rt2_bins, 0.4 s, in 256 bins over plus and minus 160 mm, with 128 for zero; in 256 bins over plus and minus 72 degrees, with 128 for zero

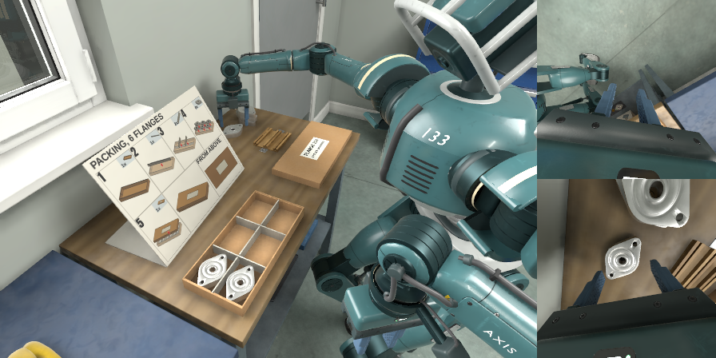R 408 -606 51, 1 1 -100, -100 7 -1, 80. L 310 298 180, 0 0 -100, 100 0 0, 36. Base. Camera 515 497 679, -16 -76 -63, -98 21 0

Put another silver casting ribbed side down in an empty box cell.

0 129 126 124 128 128 120 63 128 128 128 128 128 128 171 128 128 128
